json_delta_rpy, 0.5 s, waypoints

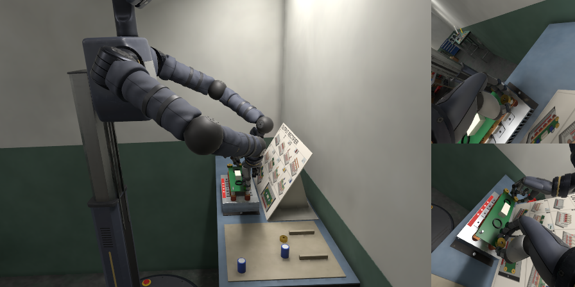R 453 -33 956, 0 -1 -100, -2 100 -1, 17, tips 15 30 124, 24 62 125, 6 64 125, -9 41 57, -21 40 52. L 448 185 958, 0 0 -100, 94 -34 0, 17, tips 15 -31 124, 24 -61 125, 6 -64 125, -10 -43 56, -22 -42 51. Base. Camera 369 -1039 1475, -3 95 -32, 100 2 -4

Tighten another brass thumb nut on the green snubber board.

{"right": {"position": {"x": -1.1, "y": -0.6, "z": 0.0}, "rotation": {"roll": 0.4, "pitch": -0.5, "yaw": -40.6}, "grip": 0.04, "thumb": {"thumb_x": 0.9, "thumb_y": 13.2, "thumb_z": -4.0}, "index": {"index_x": -1.6, "index_y": -7.7, "index_z": -2.5}, "middle": {"middle_x": 0.0, "middle_y": -7.3, "middle_z": -2.6}, "ring": {"ring_x": -0.6, "ring_y": 0.6, "ring_z": -0.5}, "little": {"little_x": 0.2, "little_y": 0.4, "little_z": -0.7}}, "left": {"position": {"x": -0.7, "y": -0.6, "z": 0.0}, "grip": 0.02, "thumb": {"thumb_x": -1.4, "thumb_y": -12.3, "thumb_z": -3.9}, "index": {"index_x": -1.4, "index_y": 6.9, "index_z": -2.1}, "middle": {"middle_x": -0.2, "middle_y": 6.1, "middle_z": -2.1}, "ring": {"ring_x": -0.1, "ring_y": 0.2, "ring_z": 0.0}, "little": {"little_x": 0.6, "little_y": 0.8, "little_z": -0.3}}}
